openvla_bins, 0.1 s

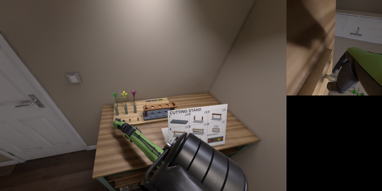R -185 210 854, -1 -21 98, -100 1 -1, 15, tips 15 25 125, 15 68 126, 6 43 74, -10 40 66. Base. Head -49 40. Camera 761, 0 -76 -64

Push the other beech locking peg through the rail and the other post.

128 128 128 127 129 128 40 128 128 128 128 128 128 128 128 128 128 128 128 128 128 128 128 128
